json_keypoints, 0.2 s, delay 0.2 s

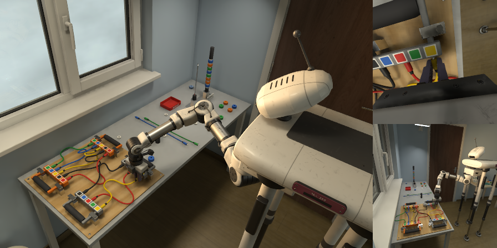R 730 105 50, 0 -6 -100, -100 3 0, 12. Base. Camera 7 824 1155, 43 -68 -60, -81 -59 7
{"arm": {"points": [730.3, 111.8, 170.2, 746.1, 104.4, 50.4, 713.8, 105.3, 50.5]}, "base": [0.0, 0.0, 0.000]}

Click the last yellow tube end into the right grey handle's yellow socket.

{"arm": {"points": [731.9, 89.4, 169.0, 742.1, 77.9, 49.6, 721.9, 78.3, 49.5]}, "base": [0.0, 0.4, 0.002]}
